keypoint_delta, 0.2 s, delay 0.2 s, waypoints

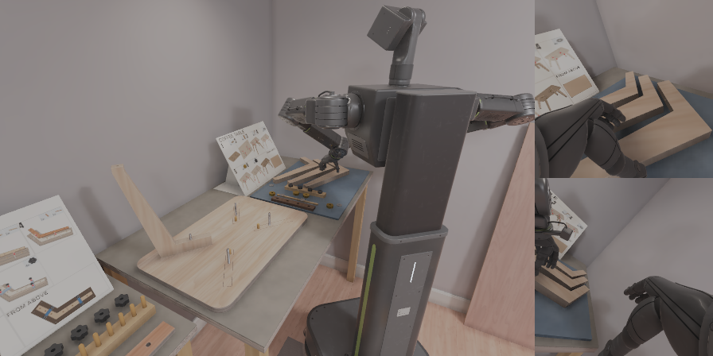R 591 414 1338, -26 85 45, -42 -52 74, 81, tips 13 -10 103, 18 89 104, 3 90 105, -11 90 102, -24 88 86. L 324 539 1378, 29 92 27, 69 0 -72, 66, tips 12 0 104, 17 -79 105, 3 -79 106, -11 -79 102, -23 -80 90. Base. Camera 605, 0 39 92, 100 1 0

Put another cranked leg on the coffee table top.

R499501500500499500500499500i500500500m500500500r500500500 L512538510503500497497500503t500500500i500499500m500499500r500500500l500500500 B500500499
